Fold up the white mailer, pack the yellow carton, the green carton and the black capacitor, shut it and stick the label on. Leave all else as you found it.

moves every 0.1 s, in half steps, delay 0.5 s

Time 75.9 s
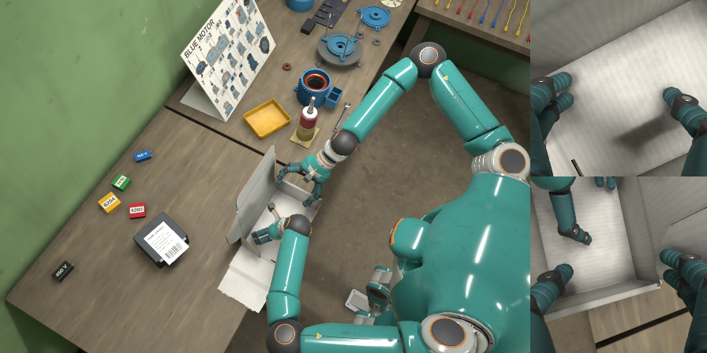C562 R534793393448583480426468559090t500444646i512548647m488554647e613707445 L523818369476592531585504553092t500555646i512446647m488445647e527747279

Ri500505500m500506500
R513494498493502490500i500506499m500506499 Lm500502501
R543484487482506478500i500506499m500506499
R565478483477510467500i500506499e528466511
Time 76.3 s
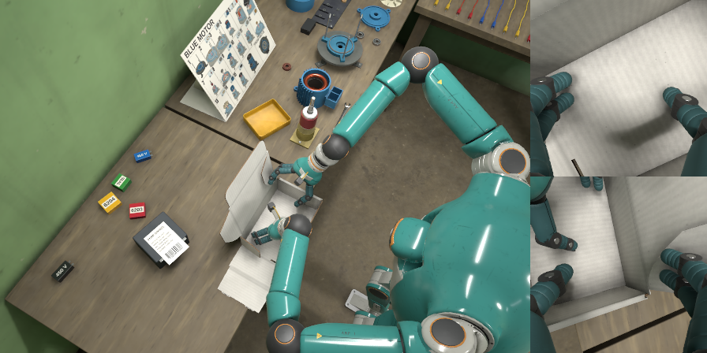C562 R531793393448584484427466559089t500444646i512550647m488551647e610707444 L523818369476592531585504553092t500555646i512446647m488445647e527747278

R572474479475512463500m500499500 L502530499t500502501i500499500m500500501
R551488476481520467500 L499512498496500500500t500504501i500498500m500499501
R518512478488534472500i500501500 L498484496496504500500t500503501i500500499m500501501
R485540479497550481500i500499500m500498500 L494448488496512500500t500502500i500501500
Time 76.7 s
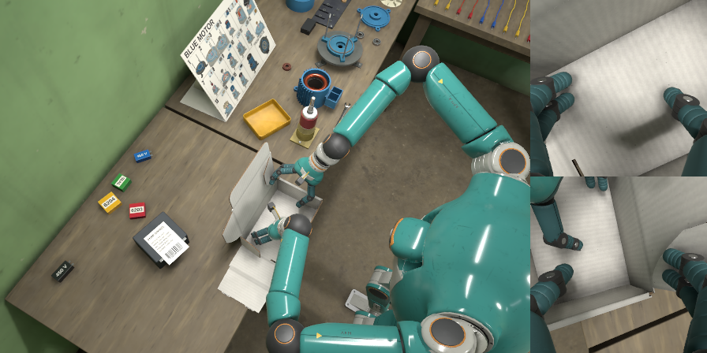C562 R535792391454586480426475562093t500444646i512554647m488556646e612705444 L522818369476592531585504553093t500556645i512446647m488446647e527747279

R460560482506560490500i500498500 L489412479498520501500t500499499i500501500m500500499e490436467
R447578484512566496500i500497500e421540441 L490404462499526498500t500497499e493428450
R440592488512574501500e421574441 L491414442500530496500e498434425
R444594491510570506500e430582441 L491430421500532496500
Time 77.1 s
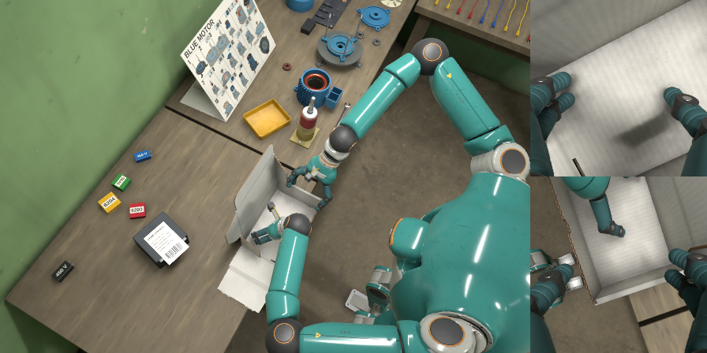C562 R546790386470592473435501576095t500444646i512557646m488555646e613702444 L522817368477593529585504552095t500558646i512445647m488446647e526746278

R463576494505546506500e455566456 L496448403500532496500
R483558497502522504500e478548475 L501472392500532496500
R496542500501508502500e490534489 L505500390501532497500
R503534501e496524496 L507530395503534496500
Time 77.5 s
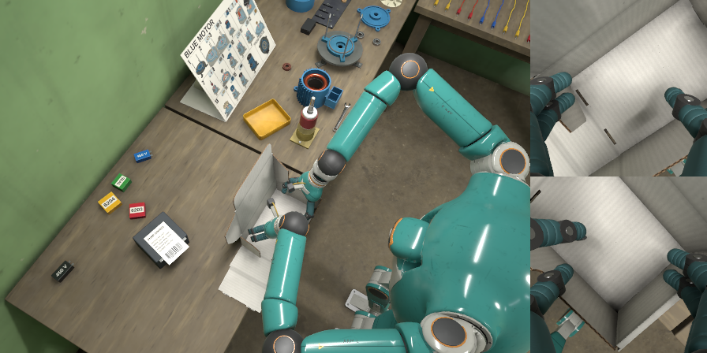C562 R535806384466594495478497597093t500444646i512555646m488554646e597710432 L520797360483593533593504536093t500556646i512446647m488446647e524732267

R504534503 L502566411503534496500
R504534503503502496500 L492588439504530498500
Rm500499501 L478594482504526498500
Rm500498502 L462576517504518498500
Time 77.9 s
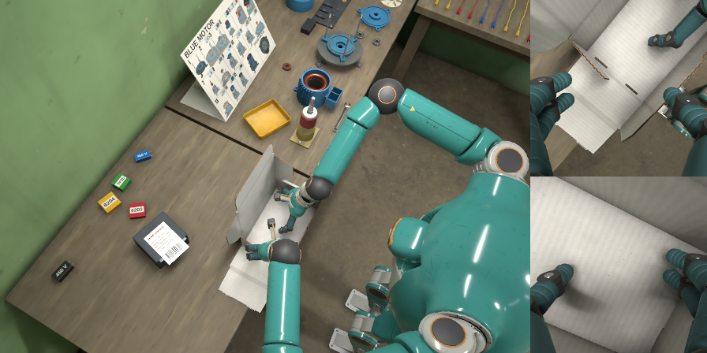C562 R529816383462592504499495600093t500445645i512555646m488554646e591719426 L520790338493593536599502513092t500555645i512446647m488446647e531724243

L447542533502502499500
Rt500498501m500497502 L442512536500488500500
Rm500497502 L449500546501480502500
Rt500497501m500497502 L467502555501476502500
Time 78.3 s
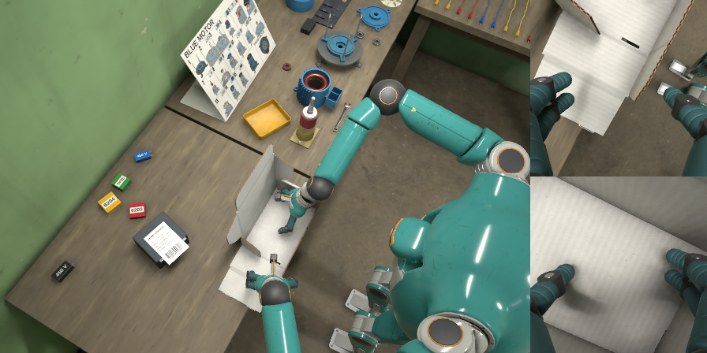C562 R529816382461592503499496600092t500446645i512555646m488556645e592720426 L520806325503592540600500491092t500555645i512446647m488446647e536729233

L490506559500476500500
Rm500496502 L513508556498476496500
Rt500496501m500496502 L535506547495474494500t500498500e485504541
L549504535493476490500e489500535
